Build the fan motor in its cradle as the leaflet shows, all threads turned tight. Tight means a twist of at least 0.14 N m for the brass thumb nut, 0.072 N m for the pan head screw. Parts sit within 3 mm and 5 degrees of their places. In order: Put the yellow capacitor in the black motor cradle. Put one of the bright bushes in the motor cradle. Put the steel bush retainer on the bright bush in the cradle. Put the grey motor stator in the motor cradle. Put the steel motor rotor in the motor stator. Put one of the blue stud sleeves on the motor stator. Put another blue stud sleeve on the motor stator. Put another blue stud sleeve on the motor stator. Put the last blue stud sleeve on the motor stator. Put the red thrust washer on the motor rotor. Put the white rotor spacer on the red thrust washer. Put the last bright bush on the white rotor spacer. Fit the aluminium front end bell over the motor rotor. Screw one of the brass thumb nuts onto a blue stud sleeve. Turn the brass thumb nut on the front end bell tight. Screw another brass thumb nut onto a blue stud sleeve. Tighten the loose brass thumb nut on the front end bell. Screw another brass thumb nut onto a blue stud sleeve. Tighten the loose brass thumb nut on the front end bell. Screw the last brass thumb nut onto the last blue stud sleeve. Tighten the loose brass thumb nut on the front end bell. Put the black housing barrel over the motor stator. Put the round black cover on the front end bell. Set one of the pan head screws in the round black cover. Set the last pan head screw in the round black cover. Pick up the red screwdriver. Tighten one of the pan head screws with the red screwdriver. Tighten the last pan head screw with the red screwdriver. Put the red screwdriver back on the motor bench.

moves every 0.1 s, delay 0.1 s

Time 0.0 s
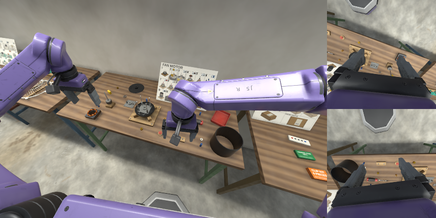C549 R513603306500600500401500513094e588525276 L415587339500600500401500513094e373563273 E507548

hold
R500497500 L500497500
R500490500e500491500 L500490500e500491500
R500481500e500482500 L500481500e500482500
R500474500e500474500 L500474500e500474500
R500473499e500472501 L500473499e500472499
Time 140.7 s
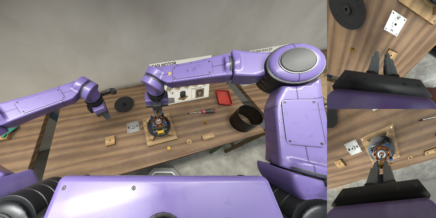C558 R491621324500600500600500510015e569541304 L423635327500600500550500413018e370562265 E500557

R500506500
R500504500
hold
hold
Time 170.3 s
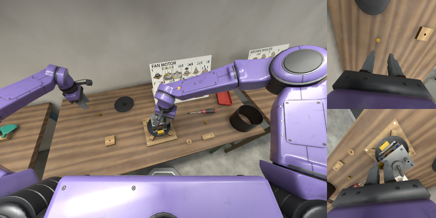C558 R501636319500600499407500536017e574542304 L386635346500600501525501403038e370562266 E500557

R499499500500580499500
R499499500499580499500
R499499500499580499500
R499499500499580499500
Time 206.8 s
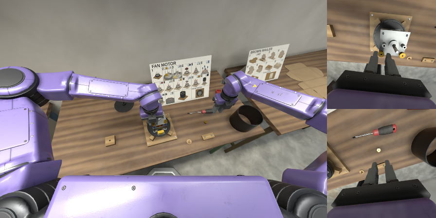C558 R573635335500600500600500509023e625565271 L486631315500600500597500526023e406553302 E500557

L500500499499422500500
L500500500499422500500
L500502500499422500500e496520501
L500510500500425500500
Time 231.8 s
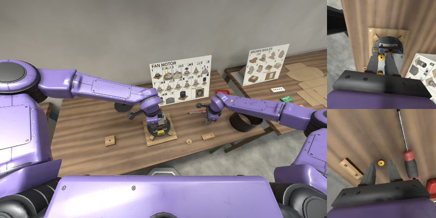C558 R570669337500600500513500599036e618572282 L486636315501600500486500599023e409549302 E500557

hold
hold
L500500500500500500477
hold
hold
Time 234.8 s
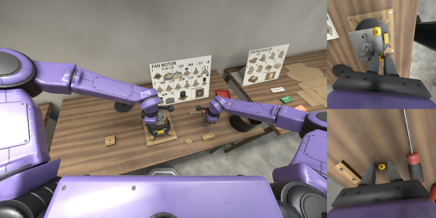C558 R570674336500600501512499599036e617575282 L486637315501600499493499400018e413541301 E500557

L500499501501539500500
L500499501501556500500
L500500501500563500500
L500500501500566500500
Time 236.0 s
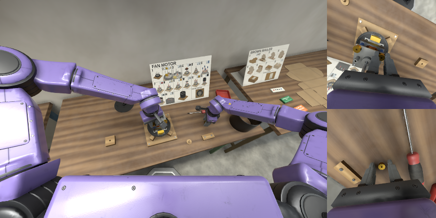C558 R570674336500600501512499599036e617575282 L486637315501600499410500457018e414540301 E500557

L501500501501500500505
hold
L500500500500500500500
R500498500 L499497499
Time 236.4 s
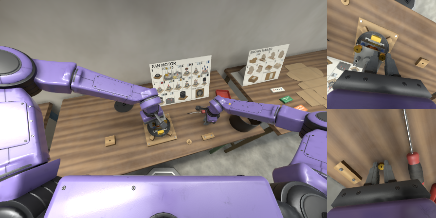C558 R570674336500600501512499599018e617575282 L486637315501600500410501457023e414540301 E500557

R498488500500498500500 L499484499
R494475500500494500500 L499469500
R483466499500484500500 L497455501500499500500
R471462498500473500500 L492449503500497500500
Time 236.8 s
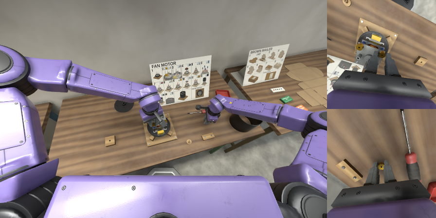C558 R569670336500600501509499600018e618574281 L486632315501600499410501457023e413538299 E500557

R459464498499463500500 L480454509500494500500e478480477
R452466498499456499500 L465465516500490500500e471486475
R449468498499452499500 L450475524499485500500
R447469498500451500500 L439481529499481500500
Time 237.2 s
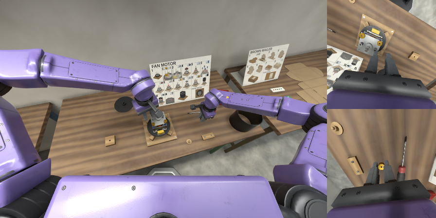C558 R558659336500600500472500596018e615569285 L479618318501600500413501451023e406532293 E500557

R447469498500451500500 L432484532500479501500
R447470497500451500500 L429485533500478501500
R447470497500450500500 L429485534500478501500
R448470497500450500500e468485522 L428485534500478501500
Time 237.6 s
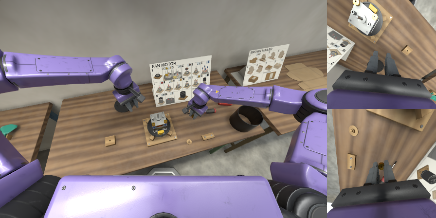C558 R542650335500600501427500569018e608563292 L460613328501600500425501434023e394533284 E500557

R448470497500450500500 L428485535500478501500
R447470497499450500500 L428485535500478501500
R447470497499450500500 L428485535500478501500
R447470497499450500500 L428486534500478501500
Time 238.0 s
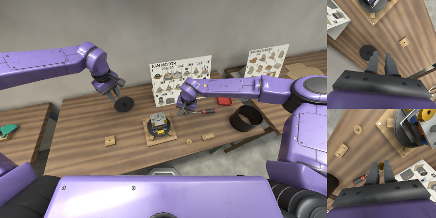C558 R526641334500600500403500523018e598558299 L438608338501600499442500418023e385535276 E500557

R447470497500450501500 L427486535500478501500
R448470497500451501500 L428486534500478501500
R450473498500453501500 L436487530500480501500
R454479497500456500500 L447489525500483501500
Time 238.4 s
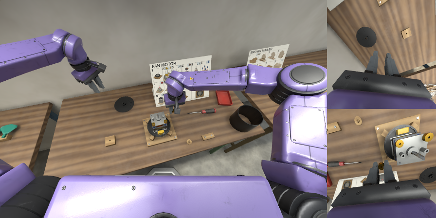C558 R510632334500600500404500471018e586552304 L417604349502600499462500407023e382537273 E500557

R464494498500466500500 L465493516
R475508498500476500500 L481496509
R487513499
hold
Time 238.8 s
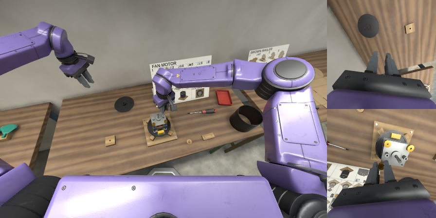C558 R499630333501600500421500439018e576550306 L406602354501600500474500404023e383537274 E500557

hold
R500501499500499500500
hold
hold
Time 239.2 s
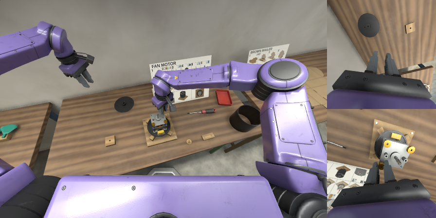C558 R498632333500600500423500437018e573551307 L405602354501600500474500403023e382537274 E500557

R500500500
R500500500
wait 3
R500504500
R500507500500500501500
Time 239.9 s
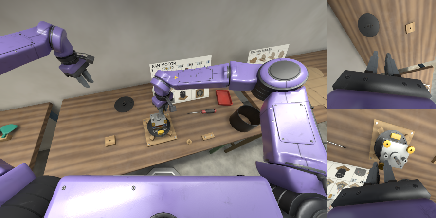C558 R498632333500600500423500436018e573551307 L405602354501600500474500403023e382537274 E500557

R500509500
R500508500
R500507500
R500506500
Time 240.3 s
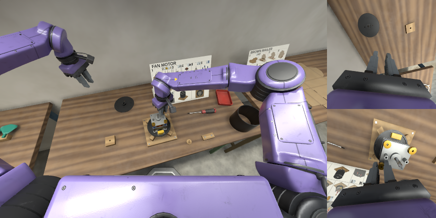C558 R498634333500600500423500437018e573553307 L405602354501600500474500403023e382537274 E500557

hold
hold
hold
hold
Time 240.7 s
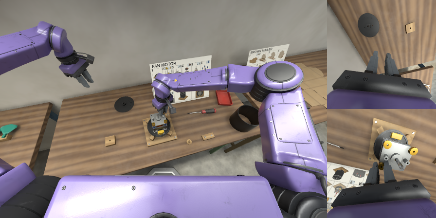C558 R498635333499600500423500436018e573554307 L405602354501600500474500403023e382537274 E500557

R500502500
R500503500500504500500
R500503500500523500500
R500502500500546500500
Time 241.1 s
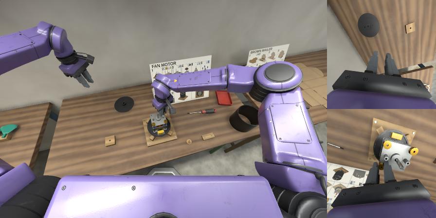C558 R498636333500600500422500438017e573554308 L405602354501600500474500403023e382537274 E500557

R500502500500565500500
R500502500500574500500
R501502500500578500500
R501502500500580500500e505512501
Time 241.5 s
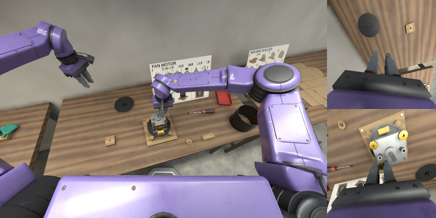C558 R498636333500600501400500496017e574555308 L405602354501600500474500403023e382537274 E500557

R501502500500580500500
R501502500500581500500
R501502500500580500500
R501502500500581500500
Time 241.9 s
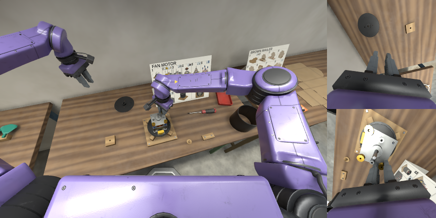C558 R498636333500600501430499571017e575558308 L405602354501600500474500403023e382537274 E500557

R501501500500581500500
R501501500500581500500
R501501500500580500500
R501501500500580500500
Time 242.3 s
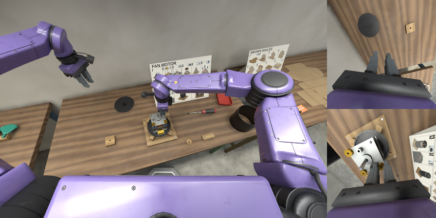C558 R498636333500600501506499600017e575561308 L405602354501600500474500403023e382537274 E500557

R501501499500580500500
R501501499500581500500
R501501499500581500500e504518500
R501501499500581500500
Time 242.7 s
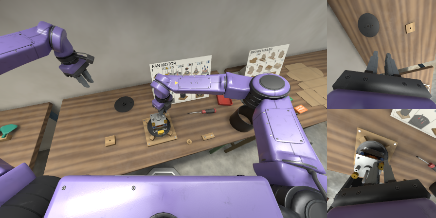C558 R498636333500600500578499562017e576564308 L405602354501600500474500403023e382537274 E500557

R501501499500581500500
R501501499500581500500
R501501499500580500500
R501501499499580500500
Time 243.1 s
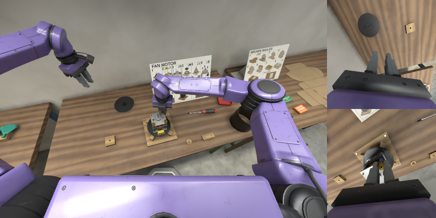C558 R498636333500600500599500483017e577569308 L405601354501600500474500403023e382537274 E500557

R501501499499580500500
R501501499500581500500
R501501499500581500500
R501501499500581500500
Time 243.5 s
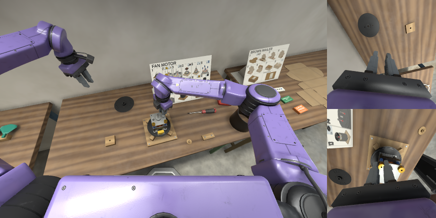C558 R498636333500600500553500415017e578574308 L405601354501600500474500403023e382537274 E500557

R501501499500580500500
R501501499500579500500
R501501499500574500500
R501501499500569500500e498533493
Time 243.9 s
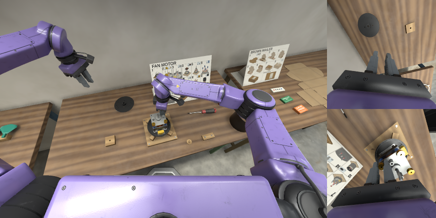C558 R498636333500600500473500404017e578580307 L405601354501600500474500403023e383537274 E500557

R501501499500557500500e494543490
R501501500499538500500
hold
hold
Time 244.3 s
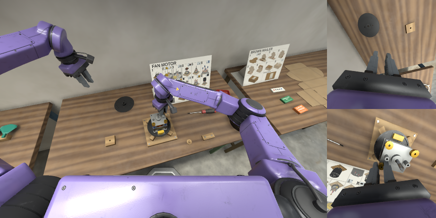C558 R498636333500600500425500433017e577590305 L405602354501600500474500403023e383537274 E500557

R501501500500503501500
hold
hold
R501501500500500500500
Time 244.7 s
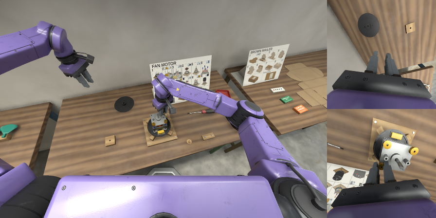C558 R498636333499600500422500437017e576592305 L405602354501600500474500403023e383537274 E500557

hold
R501501500500500500510
R501501500500499500506
hold
hold
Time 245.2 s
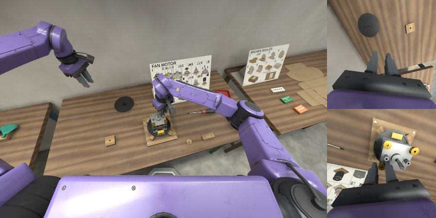C558 R498636333499600500422500437023e576592304 L405601354501600500474500403023e382537274 E500557

R500495499500497500500e498501500
R500485499500491500500e498498501
R500480500500477500500e498493503
R500483500500457500500
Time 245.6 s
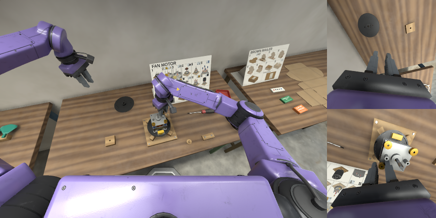C558 R498634333500600500425500433023e576593304 L405602354501600500474500403023e382537274 E500557

R500490500500439500500
R500496500500428500500
R500498500500423500500
R500499500500422500500
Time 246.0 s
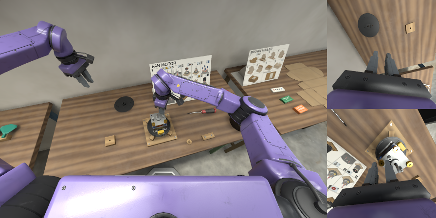C558 R498631333500600500477500403023e577588306 L405601354501600500474500403023e382537274 E500557

R501500500500421501500
R501500500500421501500
R500500500500421501500
R500499500500421500500
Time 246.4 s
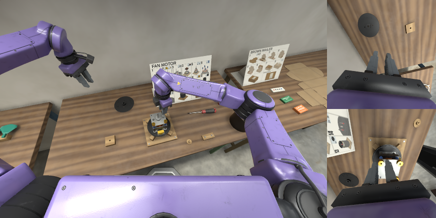C558 R498631333500600500556500417023e578581307 L405601354501600500474500403023e382537274 E500557

R500499500500421500500
R500499500500420500500
R500500500500420500500
R500500500500420501500
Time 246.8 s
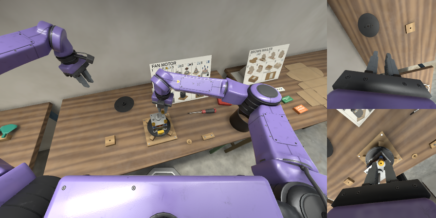C558 R498631333500600500599500486023e578574308 L405601354501600500474500403023e382537274 E500557

R500500500500421501500
R500500500500421501500
R500500500500421500500
R500500500500421500500
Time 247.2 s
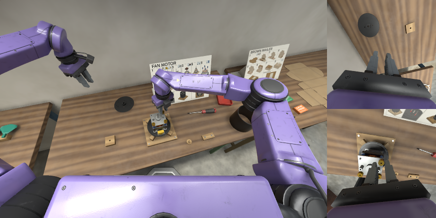C558 R498631333500600500577500564023e578568308 L405601354501600500474500403023e382537274 E500557

R500499500500421500500e498488500
R500499500500421501500
R501499500500420501500
R501500500500420501500
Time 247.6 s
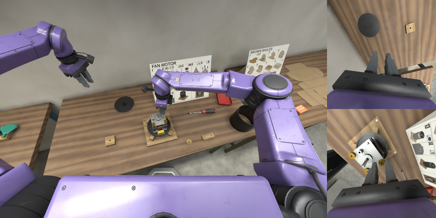C558 R498631333500600500504500600023e577564308 L405602354501600500474500403023e382537274 E500557

R500500500500420500500
R500500500501421500500
R499500500501421500500
R500500500500421500500
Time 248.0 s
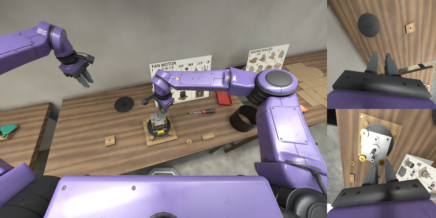C558 R498631333500600501429499570023e576560308 L405602354501600500474500403023e382537274 E500557

R500500500500421500500
R500499500500421500500e499493499
R500504499500422500500
R500513499500426500500
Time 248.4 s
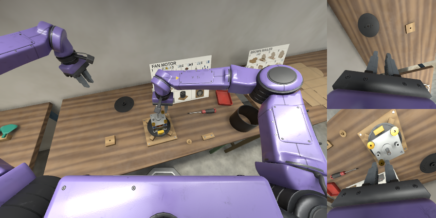C558 R498631333499600500400499494023e576556308 L405602354501600500474500403023e382537274 E500557

R500518500500438500500
R500515500500459500500
hold
hold
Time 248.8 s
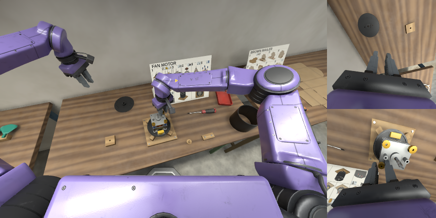C558 R498635333499600500422499438023e575557308 L405602354501600500474500403023e382537274 E500557

hold
R500500500500499500500
R500500500
hold
hold
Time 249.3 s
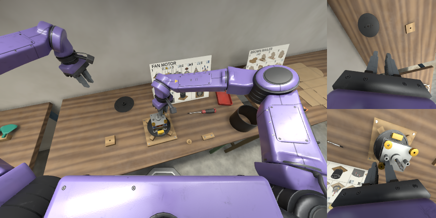C558 R498636333499600500425500434023e575557308 L405602354501600500474500403023e382537274 E500557

R500500500500500500477
hold
hold
hold
R500500500500511500500
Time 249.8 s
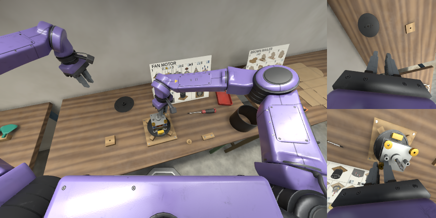C558 R498636333499600500425500434017e574557308 L405602354501600500474500403023e382537274 E500557

R501500500500533500500
R501500500500556500500
R501500500500572500500
R501500500500579500500
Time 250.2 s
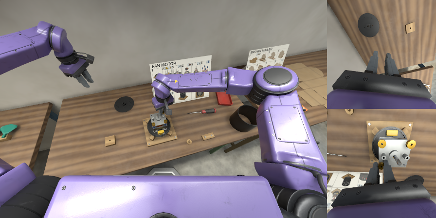C558 R498636333499600500407499463017e575558308 L405602354501600500474500403023e382537274 E500557

R501500500500581500500e503513501
R501500500499582500500
R501500500499582500500
R501500500499582500500
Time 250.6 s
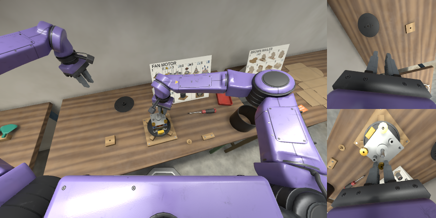C558 R498636333500600500411499545017e576561308 L405602354501600500474500403023e383537274 E500557

R501500500500582500500
R501500500500582500500
R501500500500582500500
R501500500499582500500e504516500
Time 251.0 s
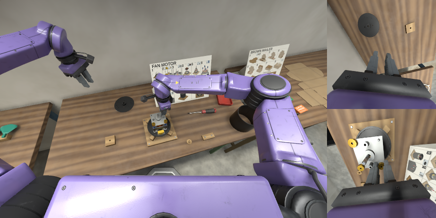C558 R498636333500600500476500597017e577564308 L405601354501600500474500403023e383537274 E500557

R501500500499582500500
R501500499499582500500
R501500499499582500500
R501500499499582500500
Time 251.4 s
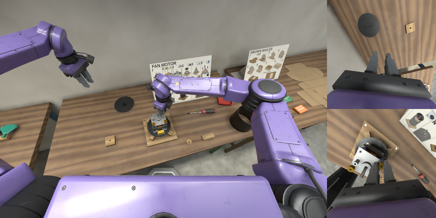C558 R498636333499600500558500581017e578569308 L405602354501600500474500403023e383537274 E500557

R501500499499582500500e503520498
R501500499499583500500
R501500499499583500500
R501500499499582500500
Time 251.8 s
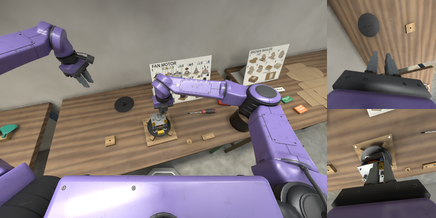C558 R498636333499600500600501508017e578575308 L405602354501600500474500403023e383537274 E500557

R501500499499582500500
R501500499499582500500
R501500499499582500500e499523496
R501500499499582500500
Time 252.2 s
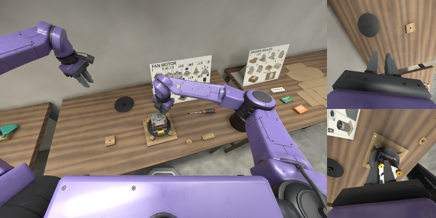C558 R498636333499600500571501430017e578580307 L405602354501600500474500403023e383537274 E500557

R501500499499582500500
R501500499499582500500
R501500499499582500500
R501500499499582500500
